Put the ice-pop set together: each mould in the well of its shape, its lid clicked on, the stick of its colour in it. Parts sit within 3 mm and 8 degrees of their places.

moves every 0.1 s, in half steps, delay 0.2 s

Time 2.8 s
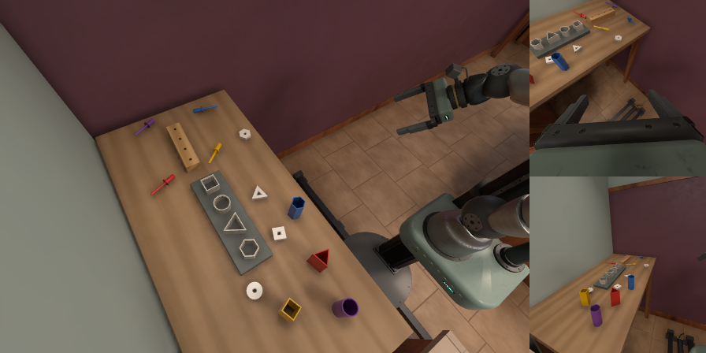C559 R604635388431570517512488598110e669564296

hold
R495502491500498500500
R487506480500494500500
R472512458498490501500
R458520437497484502500
R447524420496480501500
R443526412496478501460
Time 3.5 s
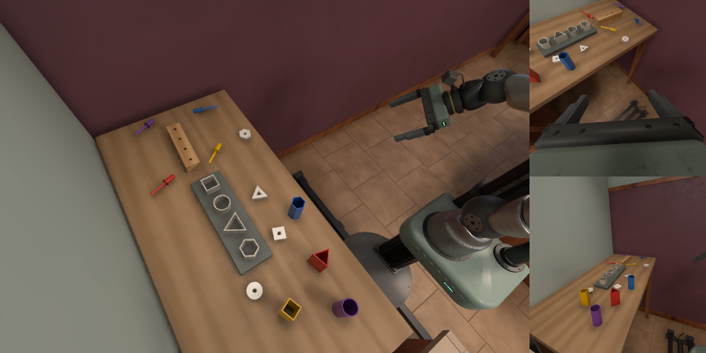C559 R600637381430570513506489599110e670565294

R442526411497476502460e509502495
R443526412497476502462e504500502
R443526412496476501500
R442526411496476501500
R442526411495478504500
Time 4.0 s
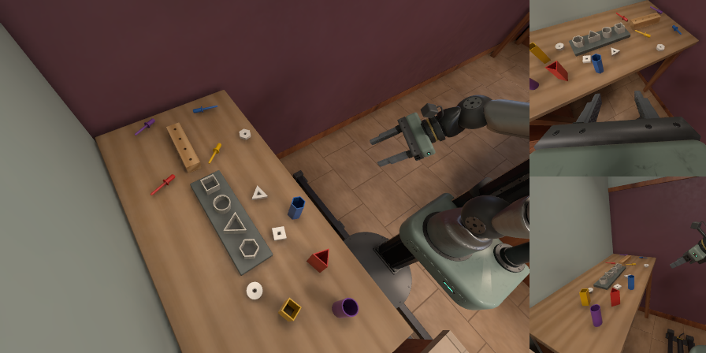C559 R584645357428569495485492599060e673566293

R444528409495478504500
R445526411497476502500
R443526412496476501500
R443526412494476502500
R443526412495476504500
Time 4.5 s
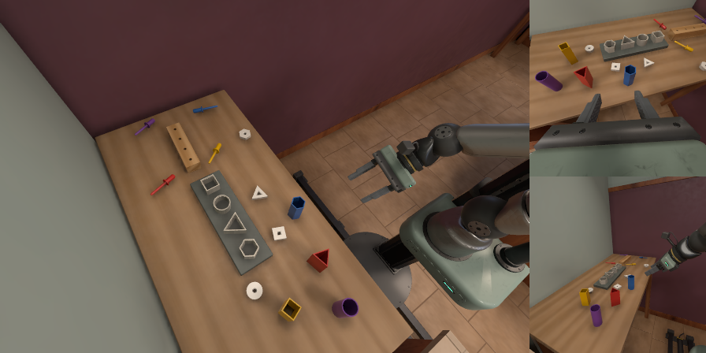C559 R568652331430568476463495593060e672564301

R443524412497478502500
R443524412497478502500
R443526412497476502500
R443526412494476502500
R443526412494478502500
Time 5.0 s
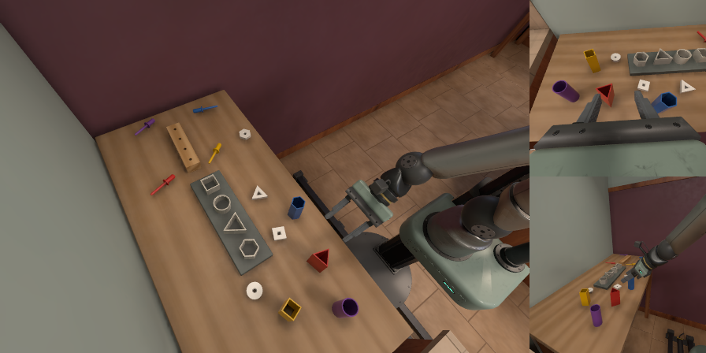C559 R553660306437565459444497583060e659561315

R442526413497478502500e410520553
R442524413497476502500
R444524417495478504500
R451524422497480502500
R456520435497482502500
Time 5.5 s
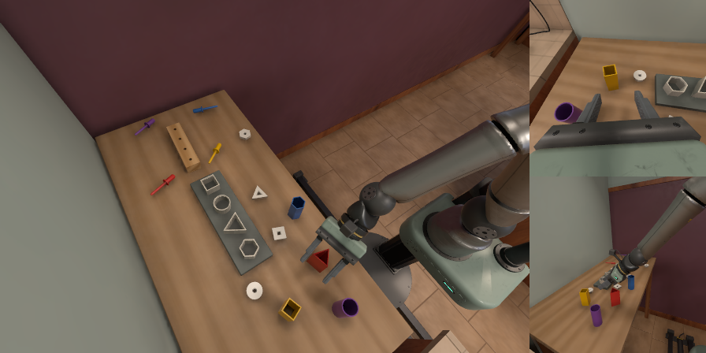C559 R538667281447563443427499568060e634566329

R467514452497486502500
R478508469498492501500
R489502486
R495502497
hold
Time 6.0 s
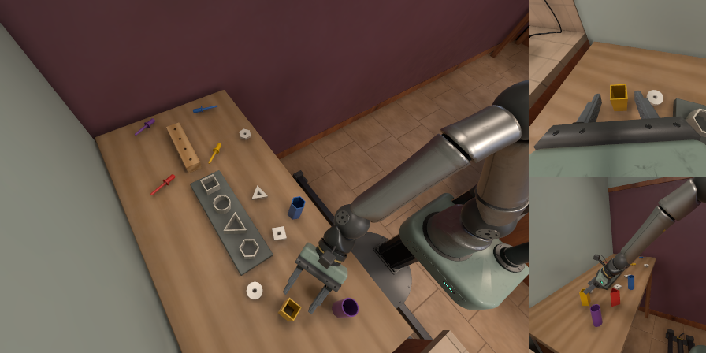C559 R529671267454561435419500558060e616574333

hold
R500500500
R498508497
R495516491
R489524486
R486530483
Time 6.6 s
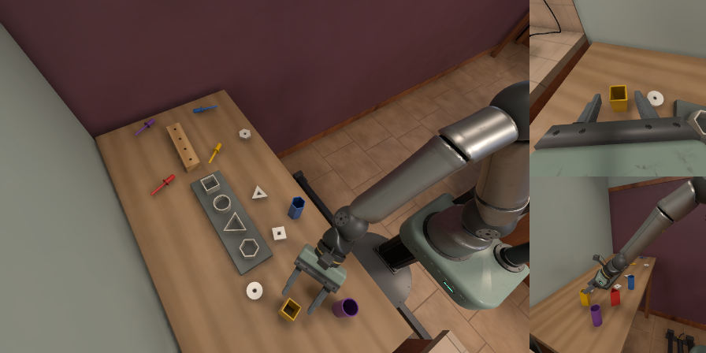C559 R528672266454561435419499558060e615575333

R486532483499502498500e465526510
R489530483
R490524487
R493516491
R498508497
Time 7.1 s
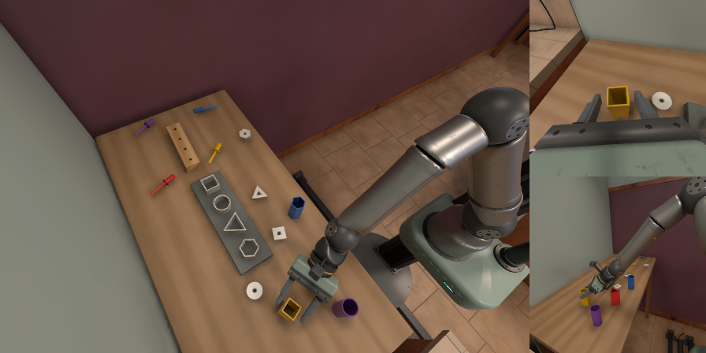C559 R525680262454561435419501559060e606581334

hold
hold
R500500500501500502470
hold
hold
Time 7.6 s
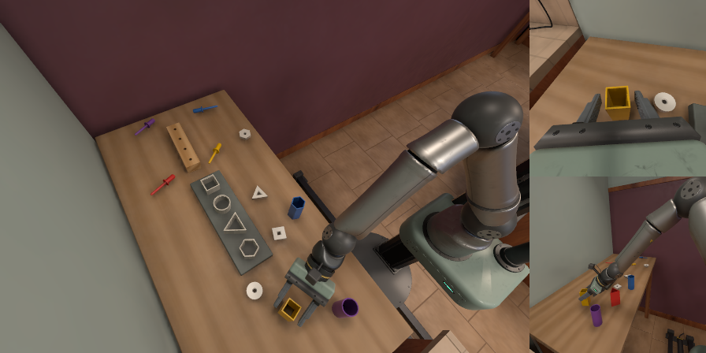C559 R524682261454561435419500559060e604582334

hold
hold
R500500500500500500492
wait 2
R500484500
R497468502
R488452520500502500500
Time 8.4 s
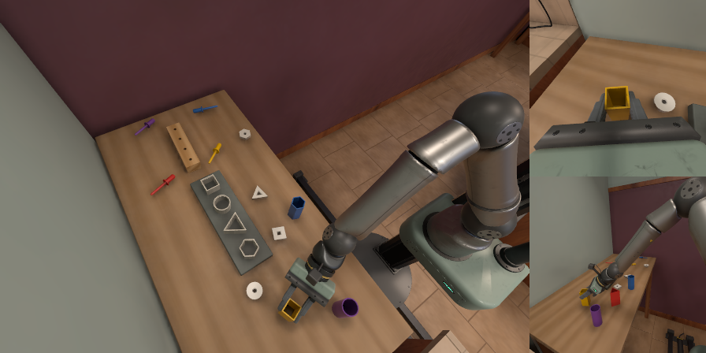C559 R524682261453561436419500559035e604582334

R474442541499506498500
R462442558499508498500
R453448573500508500500
R446456581500508500500
R444466585500510500500
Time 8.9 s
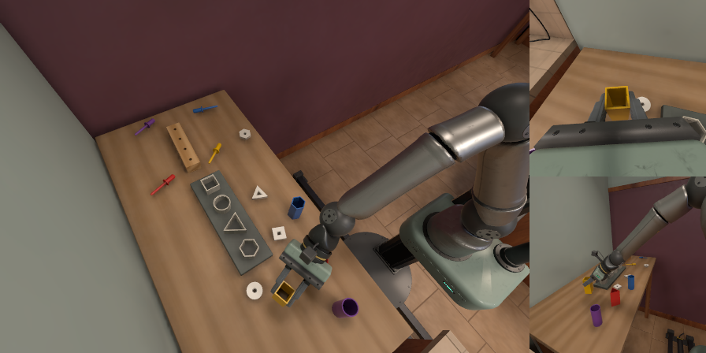C559 R517668271451561438422500562035e612577334

R443478589500510500500
R441488590500510500500
R441494590501512502500
R441498590501512502500
R441500590498510501500
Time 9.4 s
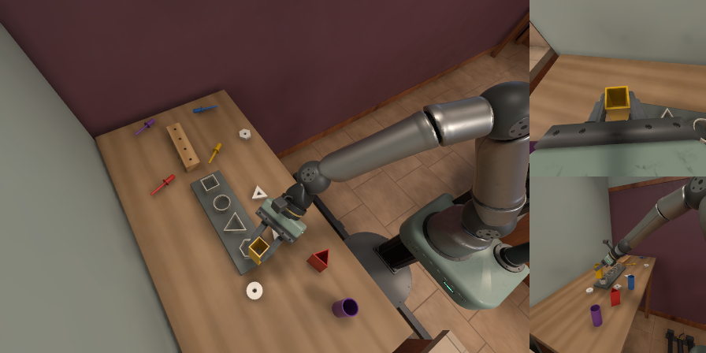C559 R501661295445561442428500569035e611578335

R441500590498510501500
R443500589500510500500e469532529
R443500589500512500500
R441502593500512500500
R442502591501510502500
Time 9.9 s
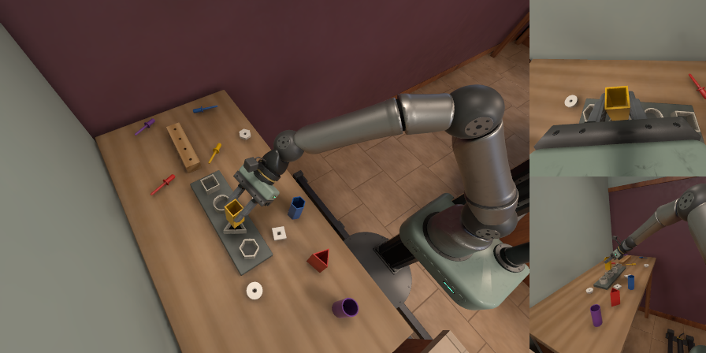C559 R485661320440561448435500576035e602585342

R441502590501510502500
R444504587500510500500
R450506575500510500500
R460506562500508503500
R475508540500506503500
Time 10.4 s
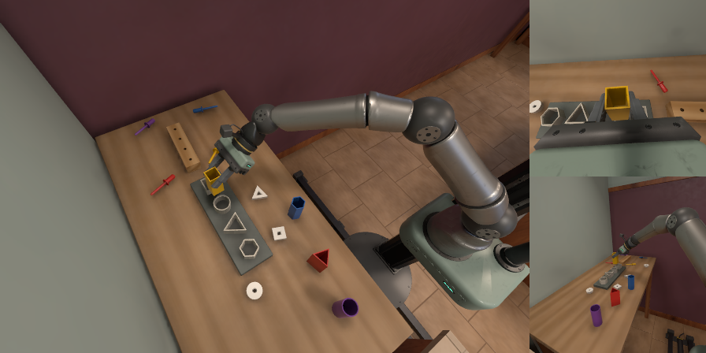C559 R469662345435561454443500582035e591599348

R486510521
R493508508
hold
hold
hold
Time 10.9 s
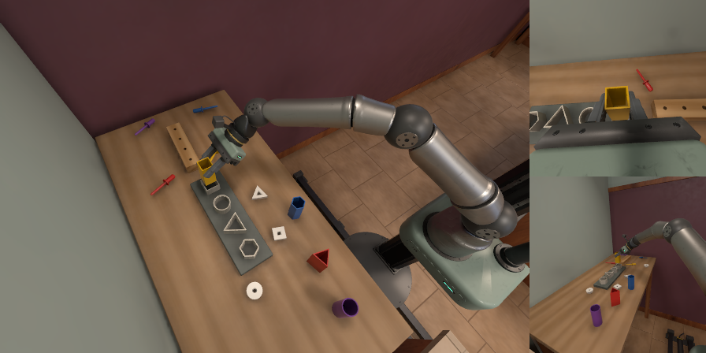C559 R463664352433560456445500584035e586607351

R500510500
R502518499502500499500
R502524499
R500526500
R500530500
R500530500
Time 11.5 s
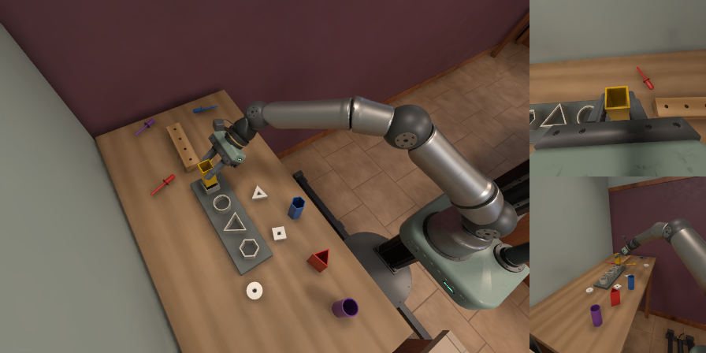C559 R464667352433561457445500584035e586608351

R500528500
R500526500
R500518500
R500510500
hold
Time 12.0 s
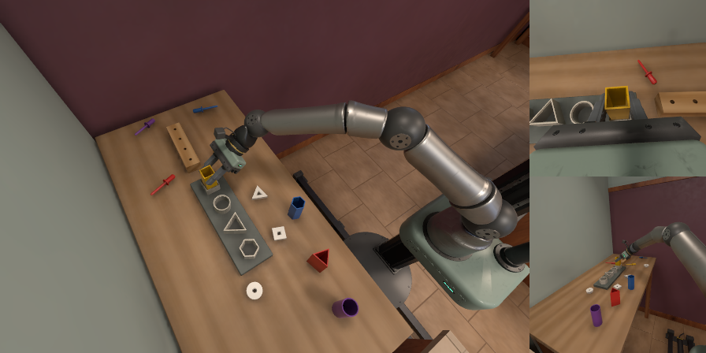C559 R464676352433561457445500584035e585611353

hold
hold
R500500500500500500515
hold
hold
hold
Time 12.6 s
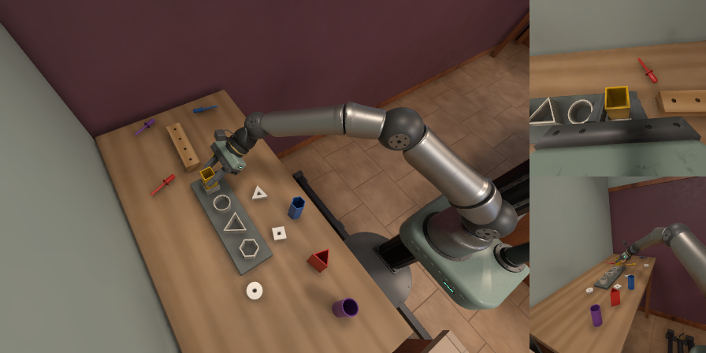C559 R464677352433561457446500584041e585612353

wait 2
R505486503
R511470507
R516450510
R517444509
R515450506
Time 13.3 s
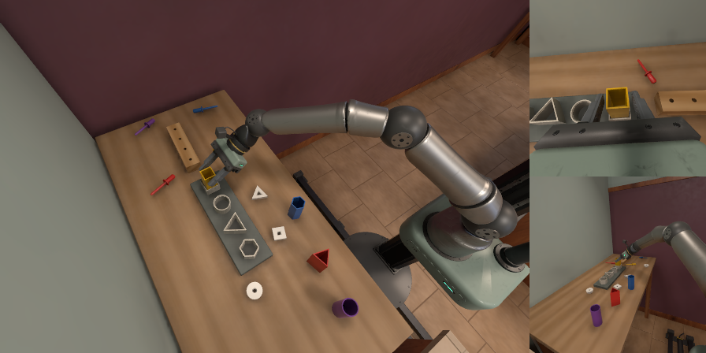C559 R464675353433561457446500584050e586609353

R516464500499502498500
R537478492499506498500
R565484482502508499513
R587492475502510499500
R599500470500512497500
